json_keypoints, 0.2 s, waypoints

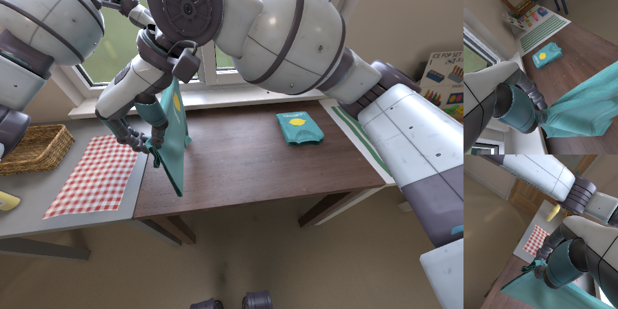R 476 130 313, 1 2 -100, 0 100 2, 0, tips 21 51 151, 31 69 154, 6 68 153. L 846 126 313, 0 2 -100, 1 100 2, 0, tips 22 -52 151, 30 -72 154, 6 -69 153. Base. Head -8 52. Camera 228 -11 562, 61 -9 -79, -14 -99 0
{"right": {"points": [474.9, 126.9, 433.5, 475.8, 119.8, 313.3, 475.8, 139.8, 313.7], "thumb": [21.1, 51.1, 151.3], "index": [31.1, 68.7, 153.6], "middle": [6.2, 68.3, 152.5]}, "left": {"points": [845.8, 123.3, 432.8, 846.5, 136.2, 313.0, 846.3, 116.2, 312.6], "thumb": [22.2, -52.1, 151.4], "index": [29.9, -71.7, 153.8], "middle": [5.8, -69.0, 153.1]}, "base": [0.0, 0.0, 0.000], "head": [-0.140, 0.906]}

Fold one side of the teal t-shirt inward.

{"right": {"points": [472.2, 108.2, 420.4, 473.3, 102.2, 300.2, 473.4, 122.2, 300.8], "thumb": [24.4, 73.4, 141.5], "index": [29.5, 52.6, 146.7], "middle": [6.7, 62.9, 150.4]}, "left": {"points": [843.1, 103.7, 420.7, 844.0, 118.7, 301.2, 843.9, 98.7, 300.4], "thumb": [24.4, -74.4, 142.1], "index": [29.4, -55.3, 147.4], "middle": [6.2, -62.7, 150.1]}, "head": [-0.141, 0.906]}
